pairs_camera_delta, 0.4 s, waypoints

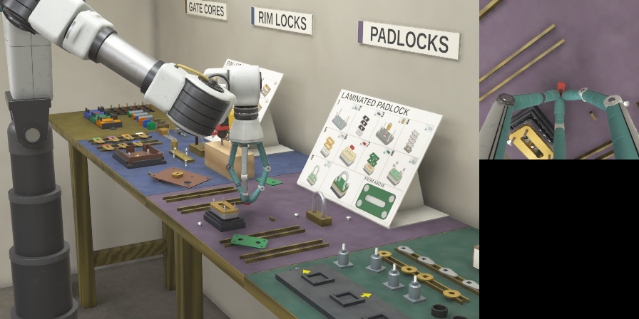R 19 96 1887, 2 96 26, 79 15 -59, 2, tips 0 -6 200, 7 8 200, -4 3 199. Base. Camera 628, -1 -96 -26

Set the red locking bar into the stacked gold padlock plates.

position x=-21 y=-16 z=-39 rotation rx=-0.2 ry=-17.3 rz=-4.8 grip=-2 thumb thumb_x=+0 thumb_y=+5 thumb_z=-1 index index_x=-4 index_y=-6 index_z=-2 middle middle_x=+2 middle_y=-2 middle_z=-1
